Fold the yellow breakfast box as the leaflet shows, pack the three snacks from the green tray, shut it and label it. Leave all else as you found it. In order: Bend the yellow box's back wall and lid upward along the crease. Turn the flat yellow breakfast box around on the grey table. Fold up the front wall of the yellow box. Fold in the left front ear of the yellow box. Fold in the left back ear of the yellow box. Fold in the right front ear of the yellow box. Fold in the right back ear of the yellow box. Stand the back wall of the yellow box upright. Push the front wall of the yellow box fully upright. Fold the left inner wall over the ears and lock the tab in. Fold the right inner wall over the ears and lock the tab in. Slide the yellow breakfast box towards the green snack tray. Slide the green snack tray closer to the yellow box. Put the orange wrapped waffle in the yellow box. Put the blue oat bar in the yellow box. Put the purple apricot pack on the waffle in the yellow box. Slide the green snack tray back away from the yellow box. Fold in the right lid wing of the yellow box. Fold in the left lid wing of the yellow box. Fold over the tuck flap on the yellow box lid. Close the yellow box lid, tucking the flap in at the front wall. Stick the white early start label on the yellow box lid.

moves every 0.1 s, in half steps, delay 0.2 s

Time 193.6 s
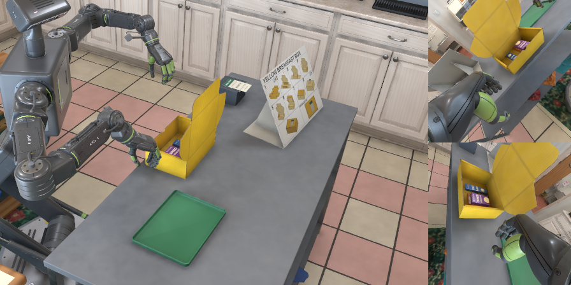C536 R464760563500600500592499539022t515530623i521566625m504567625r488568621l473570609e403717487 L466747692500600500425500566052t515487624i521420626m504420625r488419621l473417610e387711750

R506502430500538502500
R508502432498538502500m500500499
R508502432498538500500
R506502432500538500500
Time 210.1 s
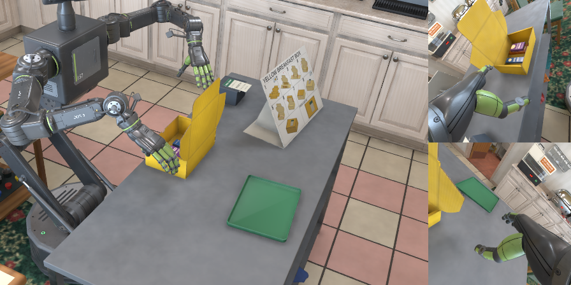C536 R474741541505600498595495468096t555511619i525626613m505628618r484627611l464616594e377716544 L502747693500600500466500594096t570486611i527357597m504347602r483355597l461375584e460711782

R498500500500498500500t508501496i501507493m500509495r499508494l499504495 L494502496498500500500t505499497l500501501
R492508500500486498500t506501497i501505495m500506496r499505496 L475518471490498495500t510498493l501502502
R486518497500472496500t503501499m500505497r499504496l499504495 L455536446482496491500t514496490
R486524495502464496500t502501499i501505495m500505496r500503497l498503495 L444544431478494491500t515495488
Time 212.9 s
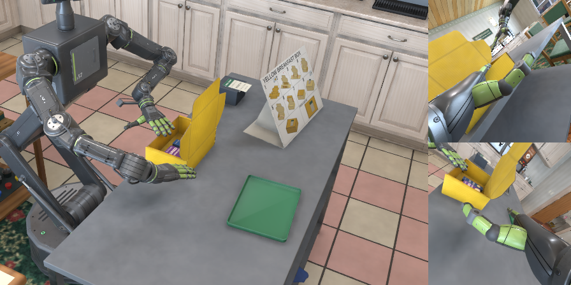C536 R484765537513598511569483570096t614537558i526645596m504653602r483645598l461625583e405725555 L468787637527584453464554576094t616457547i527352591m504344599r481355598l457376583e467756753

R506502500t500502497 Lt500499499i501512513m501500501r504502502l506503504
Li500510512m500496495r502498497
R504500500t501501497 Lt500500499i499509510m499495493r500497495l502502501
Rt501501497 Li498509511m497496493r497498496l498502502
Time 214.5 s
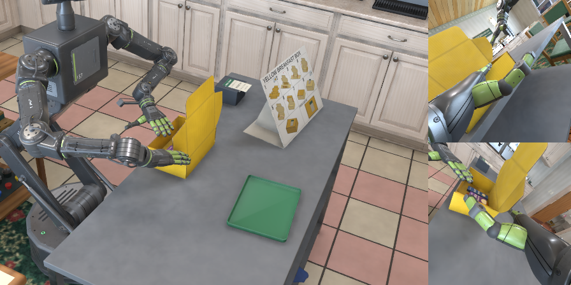C536 R477765556513599511572483567092t616543547i526645595m504653601r483645598l461625583e385731548 L469787637527584453464554576094t616457547i531352591m509344599r487354597l464376584e468756753

R470494585500524500500i508503494 Li490511512m492505505r488501499l494507507
R487492591500528500500i510503494 Lt500499500i490511512m493505505r488501499l494507507
R503490588500532498500t500500501i510503494 Lt500500501m497505506r493502501l495507507
R516488579500532498500 Lt501500500i497511513m502505506r502500501l498508508
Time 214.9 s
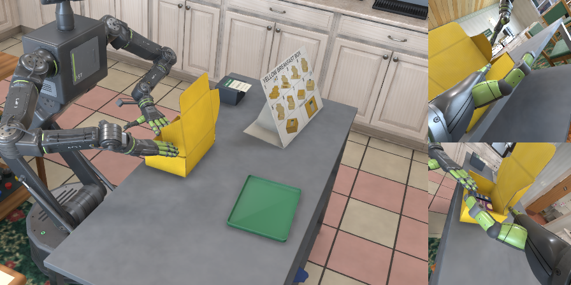C536 R466764571514599509584483552093t616543547i527648591m504653601r483645598l461625583e368729544 L468787637527584453465554576092t616457546i525352591m501347601r477355597l459376584e467756753

R524488571502534500500i501503494 Lt500500499i503511513m508505506r508499501l502508509
R533490562502534500500t500500499i493500500e550504507 Lt500500499i508512514m512507508r512500501l506507509
R546492548500534500500t500500499i488498504 Lt499500500i510512513m513507507r513501502l509507508
R556494537500530500500i494498504m503501500 Lt500501501i510512513m512508508r513503503l508507508
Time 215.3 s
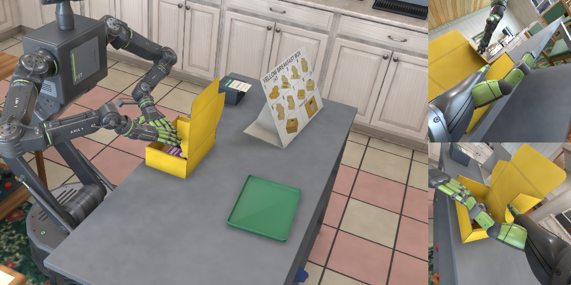C536 R468763585516598506593483532094t616543548i535650587m504653602r483645598l461625583e371729545 L468787637527584453465554576092t616457546i523352591m501346601r476355597l457377585e468756753

R565496523500526500500i499498502m504500500 Li508512513m507507508l504506506
R563496513500522500500i502498502m505501499 Li503512513m499506507r501502502l497506506
R542498504500514500500i501497504m503504496 Li498511513m491507508r491501501l493505505
Rt500500501m500505495 Li493511512m487506506r488500500l493503504
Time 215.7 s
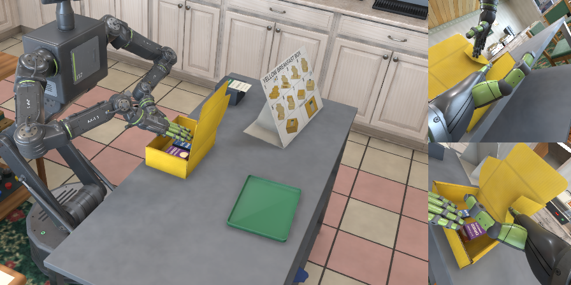C536 R480761594518598501598482508091t616543547i526646593m506651605r483645598l461625583e389732549 L469787638527584453463554575093t616457547i533353592m513345600r491356598l467378586e467756753

Ri500498503m496507492 Li490511512m487504503r488499498l492503503
R498502500m492506491 Li489511512m491502500r487499497l493505504
R468502508t500500499m489504493 Lt500499499m499498497r492499498l493505505
R433502515t500500499m489504493 Li496511512m508495495r502500500l496503503
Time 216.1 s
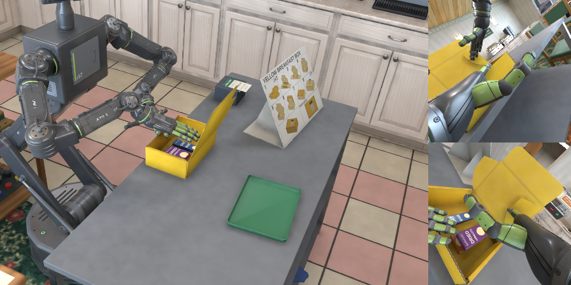C536 R483761595518598501598482504091t616543547i527644596m508654602r483644598l461625583e391733550 L468787638527584453464554576091t616457547i526352591m498350605r480355597l460374581e467756753

R415500518500500502500m492504493 Li503511513m510496497r508500502l499501502
R411498519m500505493 Li509512513m513498499r513502503l504501502
R409494511500498504500m510505493e433478482 Lt500500501i511512513m513501502r513504505l508501503
R410488503500494508500m513504494e425466480 Li510512514m513504505r513507507l510504507
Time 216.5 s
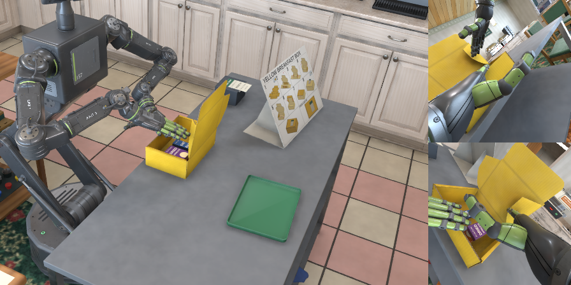C536 R469761598519598500598481504093t616543547i526644597m495658595r483644598l461625583e379732547 L468788637527584454464553576093t616456546i523351590m501345599r478352594l456373579e468756753

R412482495501490512500m511498502 Li510512513m511508509r510509509l507508510
R420480490503488514500t500500501m502495507 Li506512513m505511512r503509510l500509511
R452486490503492510500t500500501m497496506 Li501511513m499507508r494507508l494510512
R484494495t500501499 Lt500501500i495511513m493503504r488504505l495510510
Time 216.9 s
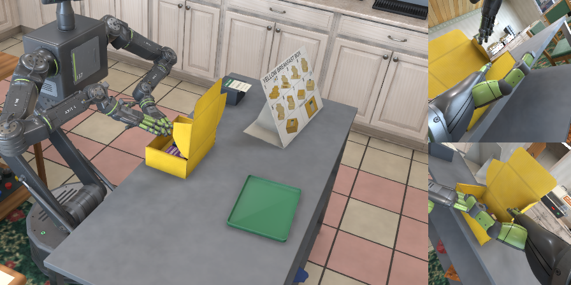C536 R452758599515599501599485508094t616543547i526644597m508661592r483644598l461625583e368727544 L469788638527584453462554575094t616456547i532352591m510344598r490357598l468373580e467756753

Li490511512m489501500r488501502l495510509
Rt500500499m499501498 Li489511512m489498497r487499497l494507506
Rt500499501 Li491511512m493496493r490499497l493505504
Li496512512m502495493r495496494l494501500
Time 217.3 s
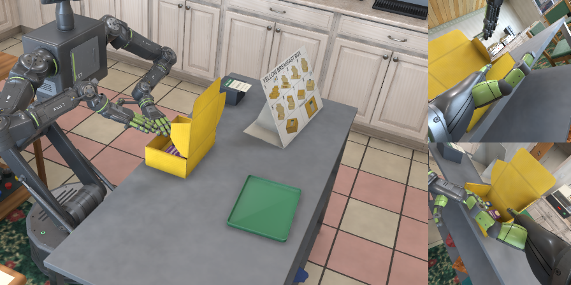C536 R445756598511599503599489511091t616544546i526644597m505655600r483644598l461625583e361724543 L468787638527584453463554575092t616457547i527354593m502347603r481356599l462380588e467756753

R504502498m500503496 Li502512513m511495494r504495494l498499499
Rt500500499 Li508512513m513495493r512495493l503498499
Rt500500499m500503496 Li511512513m513495493r512496494l509499501
Li510512513m513496493r512498496l511502504
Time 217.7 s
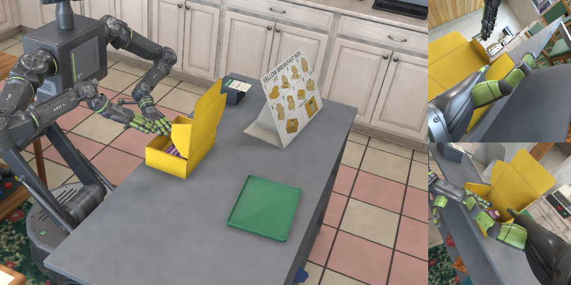C536 R445756598510599503599489511091t616543547i526644597m504654602r483644598l461625583e361724543 L468788637527584453464554576094t616457547i522352591m497345600r475350590l455378584e468756753

Rm500501498 Li510512513m513496493r508499497l508504507
Lt500499499i507512513m510496493r502500500l502508510
Rt500500501 L494520504509502511500i503512513m503496493r492501501l494510512
Rm500503496 L494488502506502508500i499511513m493501502r488502502l494508511
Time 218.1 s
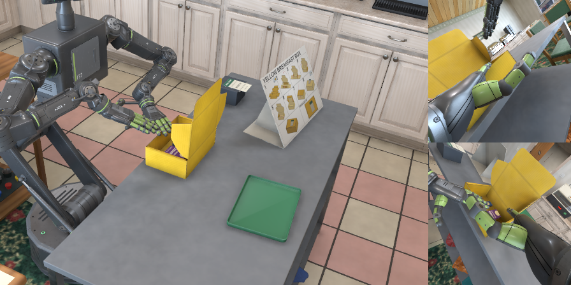C536 R445756598510599503599489511091t616543546i526644597m504655601r483644598l461625583e361724543 L469788638527584453462554575096t616457547i531352590m510341595r490348588l467372579e467756753

Rt500501500 L494456500502502506500i496511512m490504507r490503504l493505505
Rt500501499 L496430498498502504500t500500501i493509510m492505508r498501501l491498496e526466493
Rm500502497 L501416512500504502500t500501501i493502502r502500500l497498497e534442506
L514422539510508505500i498495495l502498498
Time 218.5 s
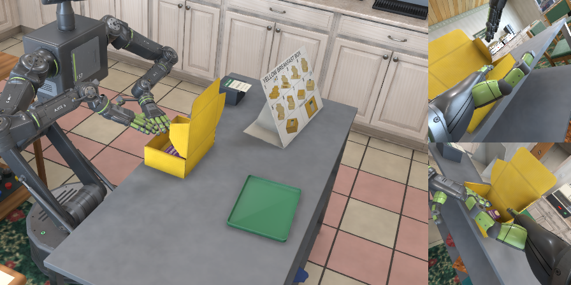C536 R446757597510599503599490511091t616543547i526644597m504654601r483644598l461625583e361724543 L468783638525585454461553576090t616456546i530361602m508342596r480352594l462380589e469755753

L527436563522510507500i502493493
L534454574529512512500i503494494l503499499
R509512520502494494500t500499501 L536464578531512514500
R525534549507486482500 L536466578531510514500i501499498
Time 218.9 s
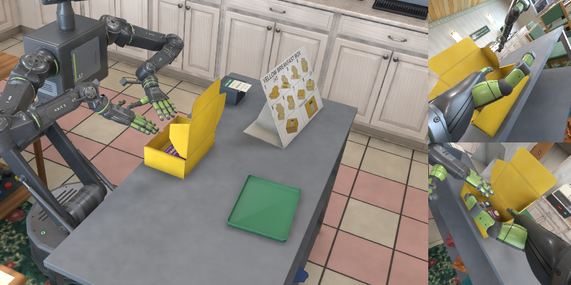C536 R446757597510599503599490511090t616544546i526644597m504654602r483644598l461625583e361724543 L470768645521589458463546581090t616457547i525360600m504345600r482354597l460377586e474738759

R538550570509484472500 L538466576533508512500
R542554574508488466500 L540466572533510512500
R542554574506496462500 L546468571531512514500
R540554580504504460500 L558472571527516513500
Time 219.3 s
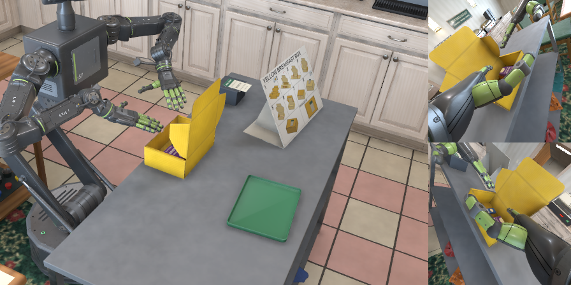C536 R453764608523597509595475519091t616543547i526644597m504654602r483645598l461625583e366734546 L479760664509598482467520592092t616458547i527357597m504345600r482354597l461377585e470716773

R540554578502506462500 L571482564520520509500
R542558570502502466500e519604565 L583496554510522507500
R533558550501498478500 L592510543502522502500t500499499
R517556521 L596518533492522500500
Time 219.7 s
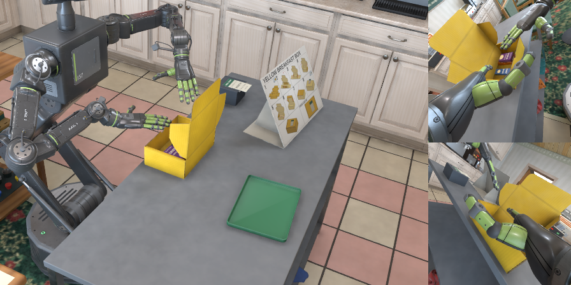C536 R462777625548587511585451518091t616543547i526644597m504654602r483645598l461625583e372758557 L493755679500600499478501598092t616458547i527357597m504345600r482354597l461377585e467713776

R504548500500500500500 L597524525488524499500
R498536492498502506500 L597526523486524497500
R498528492497502510500 L599524519486522497500t500500501e530516460
R499530490497502512500i500500499l499501499 L601524513486520497500
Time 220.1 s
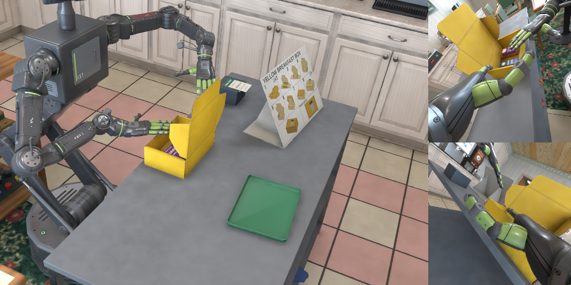C536 R466788629552584512582446519091t616543547i527644597m504654602r483645598l461625583e371764562 L513760687498600493495506600091t616457546i527357597m504345600r482354597l461377585e470717772

R499532490499502512500i501500499m500504495l497501498 L602520501488518495500
R498530492i501498501m500505493l495500499 L599516485492512496500
Ri500493508m501505493l494498501 L592510469496506498500
Ri499491510m501504493r499499501l495496505 L586504454500500496500
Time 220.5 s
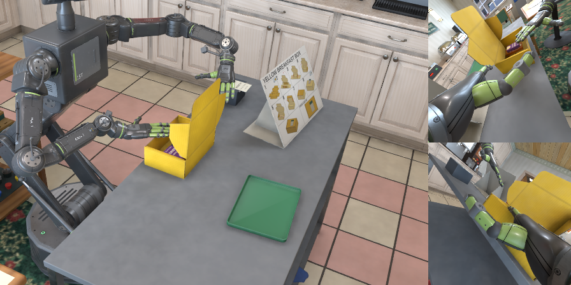C536 R466790629550586509584449520094t616543547i527647591m504655600r483645597l461628578e372764561 L532764689498599484509516598091t616457547i527357597m504345600r482354596l461377585e477720761

Ri500495507m501503495r499499502l498495508 L571500454502494494500
Rm500499501r499498503l502495508 L538498472
Ri501496506m500498502r500497503l505494509 Lt500501500
Ri501496506m500499502r501495506l508493510
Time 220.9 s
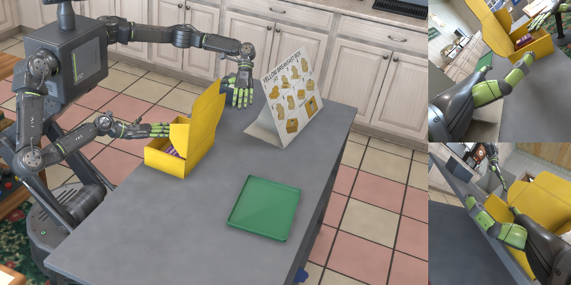C536 R466790628551586509583449520095t616543547i527646592m505659595r481647596l456627580e372764562 L551766680499598482510518598091t616457547i527357597m504345600r482354596l461377585e487721735

Rm500502497r502496504l507494508
Ri500493508m499505493r502497502l504496505
Ri498489512m500499501r502501498l499499501
Ri497489512m500495505r500504496l493502497 L502500496
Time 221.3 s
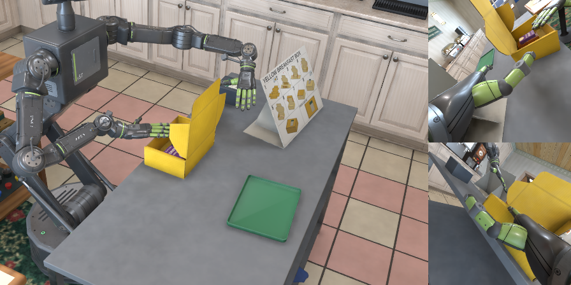C536 R467789628551586508583448520095t616543547i528647593m505657597r483642601l464625584e372764561 L551765681500599483509517598092t616457547i527357597m504345600r482354596l461377585e487721735

Ri496488512r499504497l490502496 L502500496
Rm500497503l490501496
Ri499488512r498499501l492500496
Ri501490511m500500501r498501499l498499501
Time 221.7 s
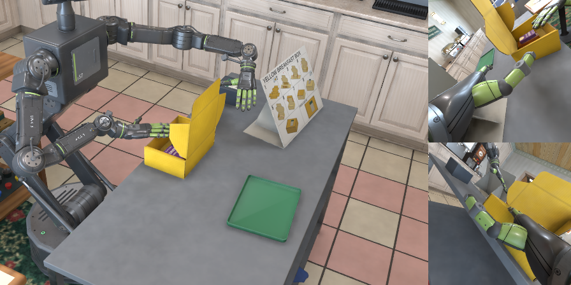C536 R466789629551586509583448520092t616543547i525645594m504653601r483646596l456627579e372764562 L552766680500599483509517598092t616458547i527357597m504345600r482354596l461377585e487721734

Ri502491510r497502497l507496507 L500498496
Ri503493509r498501498l514494510 L487498481500502500500
Ri503493509r499500499l514493510 L464498456500504502500e497502520
Rr500498501l512493509 L449498447500504502500e494502532
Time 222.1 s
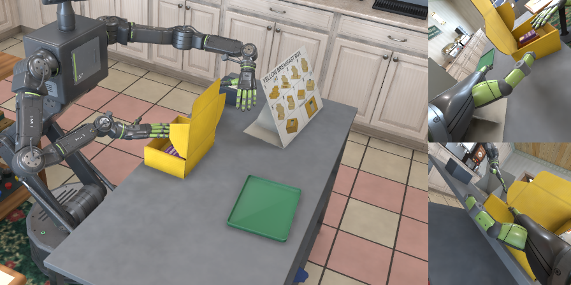C536 R467790628551585510583448519092t616543547i527646593m504654602r481649592l456626580e371764562 L551766680500599483509517598092t616458547i527357597m504345600r482354596l461377585e487721735

Ri498489513r502496505l507495506 L442498457500504502500e492500540
Ri495489513l500495506 L441498487500500502500
Ri492490512l494495506 L441494517500496502500
Ri490489512l493496504 L440494533498492502500
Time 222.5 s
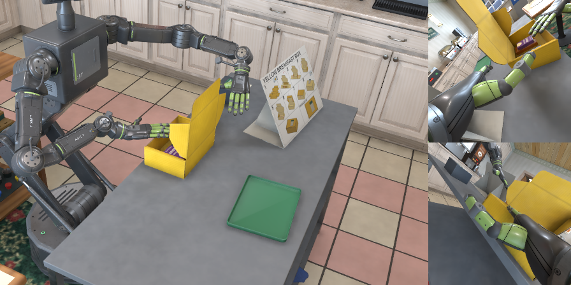C536 R467789628551585510583448519092t616543547i530647593m504653602r482646595l468622586e371764561 L541766670498599483512517598092t616458547i527357597m504345600r482353596l461377585e485721743

R494532498i490490511l493496503 L434494531498488500500i500501502
R494534496501502512500i493492508l491499499 L425498516500484500500i501503504
Ri499494506l492502496 L418498502500482502500i503504505
Ri506495505l496503496 L415496482500478502500t500499499i505503504e469478552
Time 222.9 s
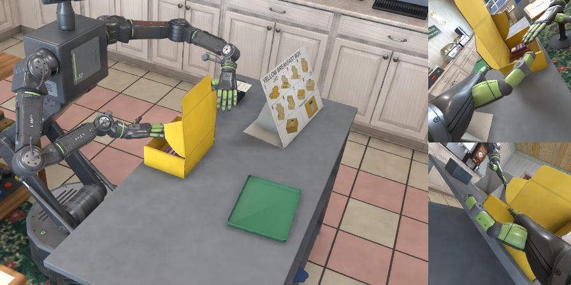C536 R466789628551585509583448520091t616543547i521644596m504653602r482644598l459622587e372763561 L528764676500598483504517598092t616458547i525356596m504345600r482353596l461377585e477721761

Ri511493507l502504495 L416494464500474500500i508501501e478476535
Ri511491510l507505494 L424490450502470500500i510498497
Ri511490510l510505494 L439490443502468500500i511496494
Ri511491509r500501500l510502498 L453490437500466500500i507496494
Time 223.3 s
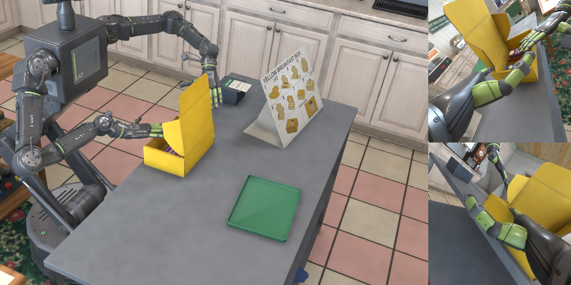C536 R466790628551586508584449520092t616543547i525646594m504653602r482645598l456627579e372763562 L511764672503598483484517597089t616457546i527360602m504345600r482353596l461377585e472717769

Ri509491510r499500500l507498504 L463492436500466500500t500500501i501495494
Ri506493508r498499502l501494510 L477492435500466500500i494495494m503495493
Ri500493508r498496505l494491512 L496492432500468500500i493495494m506495493
Ri495492510r498495506l494491512 L514494433500472500500i495498497m508495493
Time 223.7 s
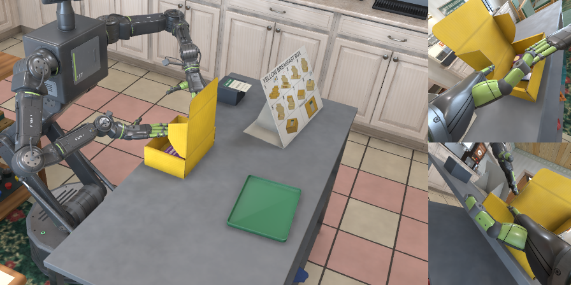C536 R466790628551586509584449519092t616543547i532647592m504653602r483647596l467630575e371764562 L502762660507599485460517590090t616457546i534357597m502346601r482353596l461377585e477716762

Ri491492510r498497503l495490511 L527496437500476500500m507496493
Ri490492509r499500499l495490510 L524498453500484500500m504496493r500499499
Ri491491510r501503495l494493507 Lm497496493
Ri495489511r503503496l496495504 Li500497496m491495493
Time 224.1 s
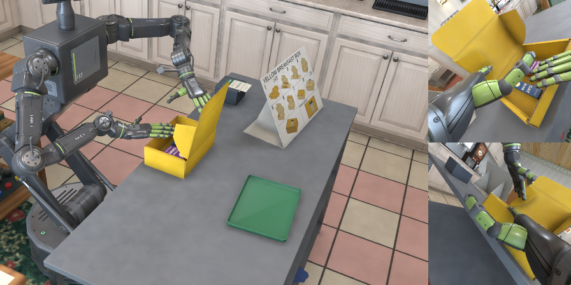C536 R466789628551586509584449520092t616543547i527646594m504653602r480644599l461623585e372763562 L504761648510598485444518581092t616457547i527356597m510342597r482353596l461377585e482717751

Ri500489511r502500500l499500499 L502500498502500500500m487496493
Ri506488512r501499502l503504495 L483500513m487496492r500501500
Ri511490510l508506495 L454502536i500498498m487497494
Ri511492508l510506494 L435502553m493497494r500502502e479492553
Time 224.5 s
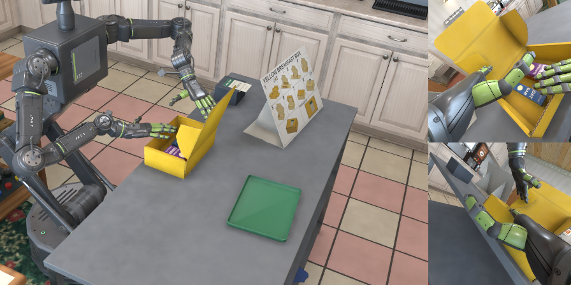C536 R466789628551586508583449521090t616543547i521642597m504653602r482646595l455620588e372763561 L505761646510598485442518579094t616457547i527356596m505341594r482353595l461377585e484717749

Ri511492508r500499501l508505493 L429498560i500500499m502498496e475490557
Ri508492509l504502496 L431492564502502502500i500502502m513501502
Ri505492509r499499502l496499502 L436488569504504502500m513507511
Ri500490512r499498502l493493509 L446480573508508506500m512510513
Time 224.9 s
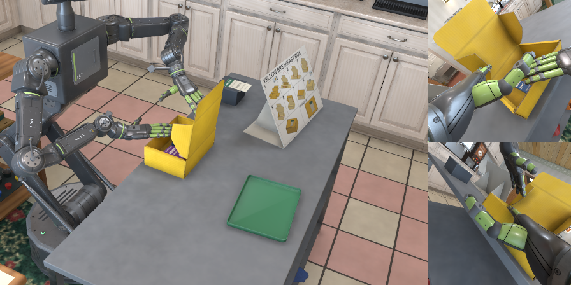C536 R466790628551586510584448519092t616543547i530646593m504653602r483645597l466628578e372764561 L493761655511598485442518579095t616457547i527354594m494338589r482355597l461377585e479716758

Ri495489513r499497504l494490512 L456474574511512515500i500501501m502507509
Ri491489512r499495505l495490512 L471478553509512514500m497502503
Ri490489512r500496504l495489510 L487488523
Ri492488512r501498502l496491509
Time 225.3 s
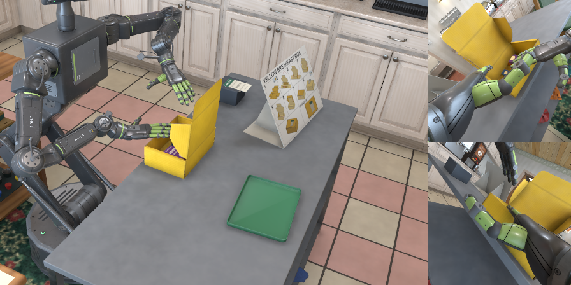C536 R466790628551586510584448519093t616543547i530647592m504653602r482645598l461624583e372764561 L481757670506599489445512583090t616457547i527356596m509347602r482355597l461377585e470714772

Ri496490510r503501498l499495505
Ri501490510r503504495l503500500
Ri507492509r501503497l507505495
Ri511494506r499502498l510506494
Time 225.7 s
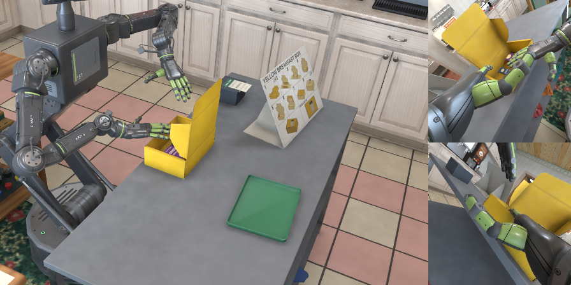C536 R466789628551586508583449521090t616543547i521642598m504653602r483642600l456619589e373763561 L479756673502600491447509584090t616457547i527357597m505346602r482355597l461377585e468713775

Ri511495506l510506494 L504502498
Ri511493507r499500500l505504494
Ri507492508l497503495
Ri502490511l490502496
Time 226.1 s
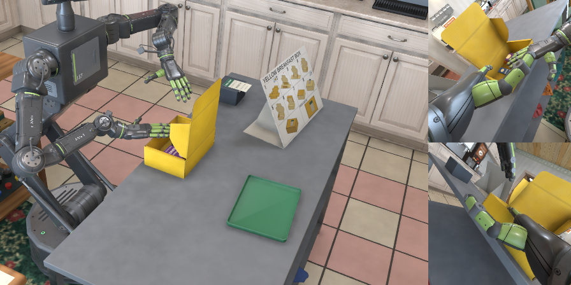C536 R466789628551586509584449520092t616543547i529646594m504653602r483645597l466626581e372764561 L479756673502600491447509585090t616457547i527357597m505346602r482355597l461377585e468713775

Ri497493509l490502496
Ri494494508l490499499
Ri492495506l491496503 L501492490500498500500t497511517i497517516m499527519r504531521l505509511
Ri493496505l495495507 L500462462500492498500t483528543i494544529m499553524r505543524l510523520
